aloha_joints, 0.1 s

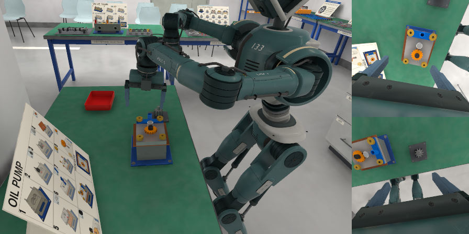R joints 101 41 -86 114 -78 97 -106, 393 -139 261, 0 0 -100, 0 -100 0, 110. L joints 95 24 -88 87 92 -89 -30, 510 69 226, 8 -6 -99, -100 5 -8, 110. Torso joints 385. Base. Camera 526 830 638, -15 -84 -52, -99 14 4
[1.664, 0.426, -1.535, 1.521, 1.606, -1.560, -0.526, 1.00, 1.770, 0.724, -1.507, 1.993, -1.353, 1.686, -1.855, 1.00, 0.385, 0.000, 0.000, 0.000]

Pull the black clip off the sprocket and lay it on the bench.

[1.660, 0.405, -1.521, 1.498, 1.633, -1.636, -0.493, 1.00, 1.769, 0.724, -1.507, 1.993, -1.354, 1.686, -1.855, 1.00, 0.386, 0.000, 0.000, 0.000]
